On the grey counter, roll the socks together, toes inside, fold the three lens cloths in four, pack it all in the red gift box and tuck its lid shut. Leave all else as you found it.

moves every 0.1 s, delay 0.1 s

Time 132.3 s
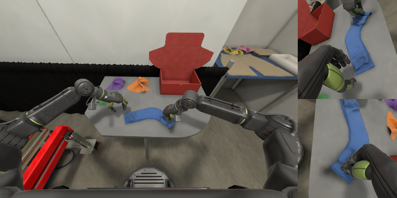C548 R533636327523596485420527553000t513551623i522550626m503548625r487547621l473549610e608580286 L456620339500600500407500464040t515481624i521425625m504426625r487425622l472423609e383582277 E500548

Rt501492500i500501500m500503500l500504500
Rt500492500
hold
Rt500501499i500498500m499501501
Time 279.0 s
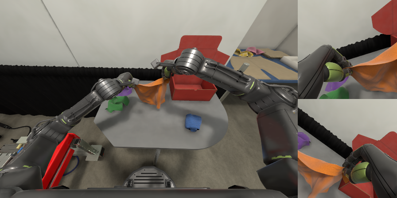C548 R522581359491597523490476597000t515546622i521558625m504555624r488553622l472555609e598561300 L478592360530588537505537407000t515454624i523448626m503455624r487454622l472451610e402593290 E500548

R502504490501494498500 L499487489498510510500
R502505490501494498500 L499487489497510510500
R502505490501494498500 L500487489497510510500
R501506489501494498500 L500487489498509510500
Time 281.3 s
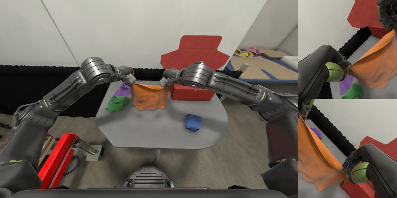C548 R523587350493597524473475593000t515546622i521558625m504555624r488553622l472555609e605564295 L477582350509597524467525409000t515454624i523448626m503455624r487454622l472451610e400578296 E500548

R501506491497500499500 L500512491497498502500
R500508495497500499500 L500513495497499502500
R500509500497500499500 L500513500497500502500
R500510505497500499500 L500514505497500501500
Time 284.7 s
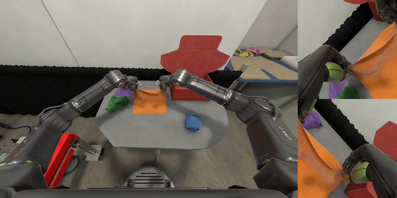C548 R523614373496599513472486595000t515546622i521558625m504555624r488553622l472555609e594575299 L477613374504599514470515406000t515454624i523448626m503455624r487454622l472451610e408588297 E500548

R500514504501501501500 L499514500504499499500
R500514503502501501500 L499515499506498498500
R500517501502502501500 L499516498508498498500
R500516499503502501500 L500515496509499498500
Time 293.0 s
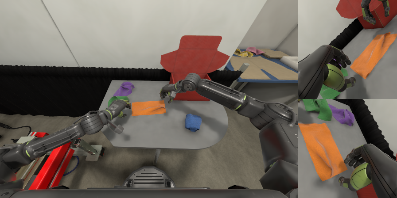C548 R527621357500600501437500578037t515521624i521573625m504573625r487573622l472576609e603575293 L467620336518591538462542418034t515478624i521429625m504429625r487428622l472426610e381592262 E500548

R493515500500512501500t500505500i500498500m500499500
R494515500500511500500t500500501i500501500m500501500
R495516500501509500500t500505499i500497500m500498500
R496516501501506500500t500499500i500499500m500500501r500499500l500499500
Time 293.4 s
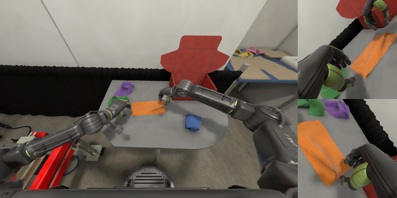C548 R525628358500600501450499587035t515523625i521573625m504573625r488573622l472575609e600580293 L467620336518591538462542418034t515478624i521429625m504429625r487428622l472426610e381592262 E500548

R496516501500504500500t500499500m500498500
R497516501
R498516501
R499515502e497503501
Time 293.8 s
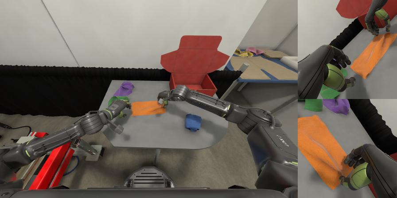C548 R523635358500600501453499588034t515523625i521571625m504572625r488572622l472574609e598583294 L467620336518591538462542418034t515478624i521429625m504429625r487428622l472426610e381592262 E500548

R500512502
R499507502
R499503500
hold
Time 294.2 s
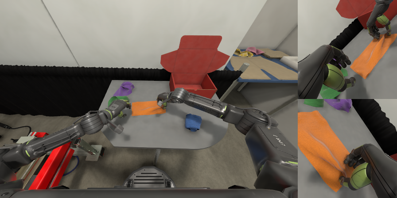C548 R523640360500600501453499588034t515523625i521571625m504571625r488572622l472574609e597584294 L467620336518591538462542418034t515478624i521429625m504429625r487428622l472426610e381592262 E500548

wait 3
R501500499
R501501499
R500502500
R500502500
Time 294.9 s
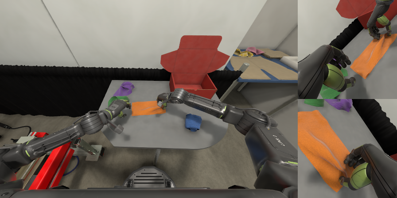C548 R523641360500600501453499588034t515523625i521571625m504571625r488572622l472574609e597584294 L467620336518591538462542418034t515478624i521429625m504429625r487428622l472426610e381592262 E500548

R500502499
R501502499
R501502499
R500502499
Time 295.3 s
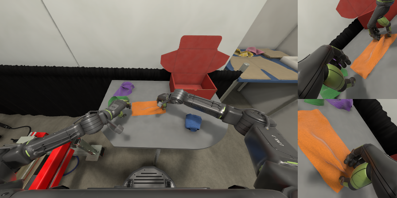C548 R523641360500600501453499588034t515523625i521571625m504571625r488572622l472574609e596585294 L467620336518591538462542418034t515478624i521429625m504429625r487428622l472426610e381592262 E500548

hold
R501502499 L500499500
hold
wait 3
R501502499498500499500
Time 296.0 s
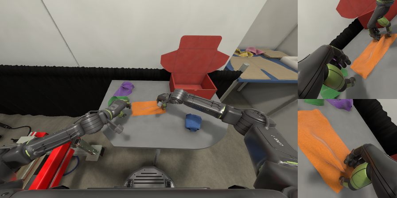C548 R523642360500600501453499588034t515522625i521571625m504571625r488572622l472574609e596585294 L467620336518591538462542418034t515478624i521429625m504429625r487428622l472426610e381592263 E500548

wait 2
Rt501499499
R501502499
hold
Rt501499500
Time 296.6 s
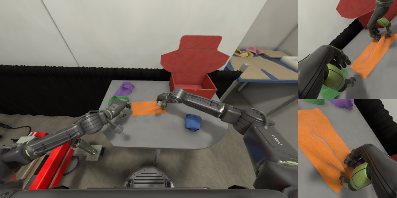C548 R523642360501600499453501588034t515522624i521571625m504571625r488572622l472574609e596585295 L467620336518591538462542418034t515478624i521429625m504429625r487428622l472426610e381592262 E500548

Rt500503500i500499500r500495500l500494500
R501502498l500495500
R502502497t500501500i500501500m500501500r500499500l500499500
R503502496t500496501i500505501m500504501r500507500l500507500
R503502496t500494501i500506501m500505501r500509500l500509500
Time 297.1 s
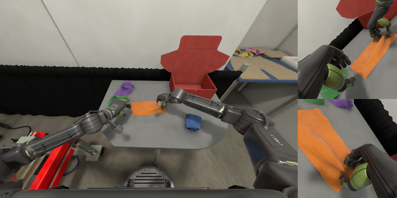C548 R523642360501600500453501588032t515524623i521571625m504571625r488568622l472570609e596585294 L467620336518591538462542418034t515478624i521429625m504429625r487428622l472426610e381592262 E500548

R503502496t500490501i500508500m500507500r500509500l500509500
R502503496t500491501i500508500m500507500
R502503496t500489500i500509499m500509500r500505500l501505500
R502503495t500489500i500507500m500507500
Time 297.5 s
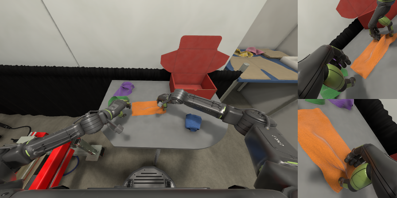C548 R523642359500600500453500588044t515519624i521578625m504577625r487578622l472580609e597585294 L467620336518591538462542418034t515478624i521429625m504429625r487428622l472426610e381592263 E500548

R503503495t500488500i500506500m500508500r500504500l500504500
R503502495t500489499i500501500r500503500
R503502496t500489499i500502500m501508500r500505500l500504500
R502502496t500494499
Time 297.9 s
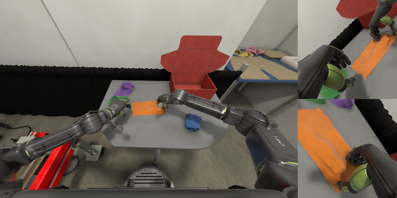C548 R524642358501600500453501588064t515506624i521585625m504585625r487583622l472585609e598585293 L467620336518591538462542418034t515478624i521429625m504429625r487428622l472426610e381592263 E500548

R502502496t500500501i500504500m500507500r500505500l501503500
R502502496t500504501m500505501l500503500
R502502497t500506501i500497500m500500501r500496500l500496500
Rt501513500i500491500m500495501l500494500
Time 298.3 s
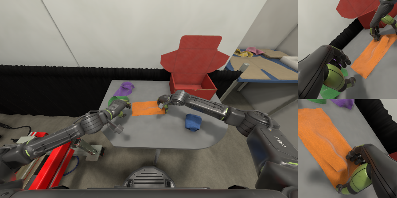C548 R524642357500600500453500588071t515504624i521589625m504591625r487588622l473589609e598585293 L467620336518591538462542418034t515478624i521429625m504429625r487428622l472426610e381592263 E500548

R501503498t501520499i500487500m500492500
Rt501519499i500489500m500491500r500496500l500498499
Rt501511499i500492500m500492500r500494500l500496499
Rt500504499i500493499m500492500r500490500l500492500
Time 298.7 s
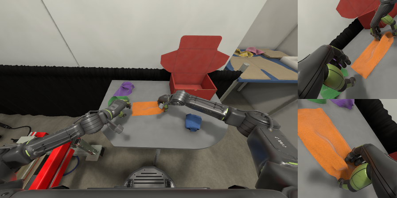C548 R525642357500600500453500588046t515520624i521578625m504584625r487582622l473582610e598585293 L467620336518591538462542418034t515478624i521429625m504429625r487428622l472426610e381592263 E500548

Rt500499500i500494500m500493500r500490500l500491500
Rt499498500r500492500l500493500
Rm500496500l500495500
Rt500498500i500498500r500497500
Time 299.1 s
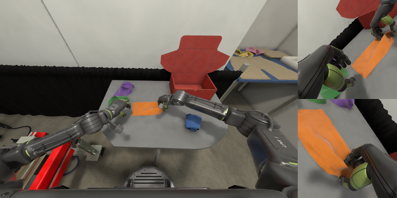C548 R524642357500600500453500588035t516524623i521572625m504576625r487571622l473573610e598585292 L467620336518591538462542418034t515478624i521429625m504429625r487428622l472426610e381592262 E500548

Rl500498500
Rt500499501r500498500l500498500
R502500497t500497501i500501501m500501501r500502500l500501500
R502496497i500502501r500504500l500505500
R501491498t500490500i500511500m500508500r500512500l500513500
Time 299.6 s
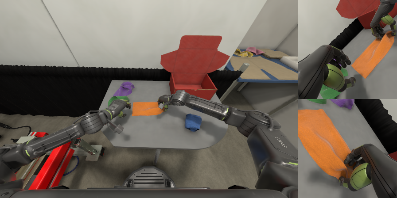C548 R525641356501600499453501588038t515520624i521572626m504575625r487570622l473571610e599585292 L467620336518591538462542418034t515478624i521429625m504429625r487428622l472426610e381592262 E500548

R500486499t500498500i500503500m500502500r500506500l500506500
R501483499t500493500i500508500m500506500r500510500l500509499
R501483499500499500500t500499500i500501500m500501500r500503500l500503499
R503484499500497500500t500497500i500503500m500502500r500504500l500504500
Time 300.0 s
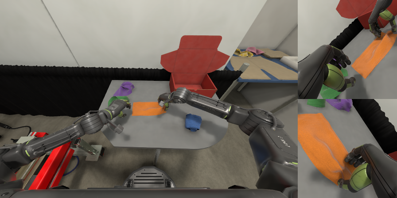C548 R525636356501600499453501588050t515515624i521579626m504580625r487579622l473581609e599583293 L467620336518591538462542418034t515478624i521429625m504429625r487428622l472426610e381592262 E500548

R504485500500495500500t499500500i500500499m500499500r500500499l500500501
R505485500500492500500t499500500l500499500
R506485499500490500500t500502500i500498500m500498500r500498500
R508486499500488500500t501505500i500498500m500499500r500499500l500499499
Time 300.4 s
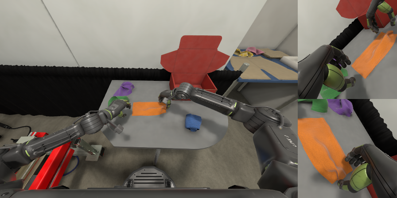C548 R526630356501600499445501583051t515514624i521580625m504579625r487580621l473582609e601579293 L467620336518591538462542418034t515478624i521429625m504429625r487428622l472426610e381592262 E500548

R509486500500486500500t500501500i500499500m500499500l500499500
R510487500499484500500t500505500i500498500m500498500r500499500l500498500
R511487499499483500500t500501500r500498500
R509489499500485500500t500504500i500498500m500499500
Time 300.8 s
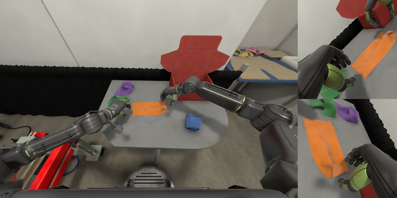C548 R530625356501600499428502570045t515517624i521578625m504578625r487579621l472580609e605575292 L467620336518591538462542418034t515478624i521429625m504429625r487428622l472426610e381592262 E500548

R507492500500488500500t500499500r500499500
R504495500500493500500
R502498499500497500500
hold
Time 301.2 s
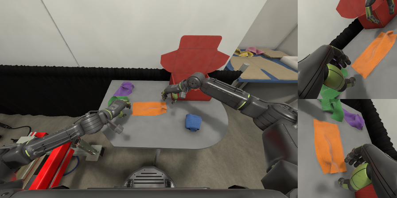C548 R533622356501600499419501558044t515518624i521576625m504577625r487577621l472580609e606573291 L467620336518591538462542418034t515478624i521429625m504429625r487428622l472426610e380592262 E500548

hold
R494499498500497500500i500501500
R487500497500494500500e492500507
R480500497500491501500e489501509
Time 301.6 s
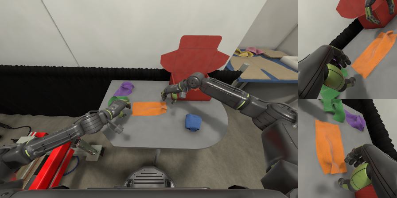C548 R531622356501600499417501555045t515517624i521577625m504577625r487577621l472580609e605573292 L467620336518591538462542418034t515478624i521429625m504429625r487428622l472426610e380592262 E500548

R477502497501488501500i500499500e486502511
R477503497501487500500i500499500
R477504497500488500500
R478505497500489500500
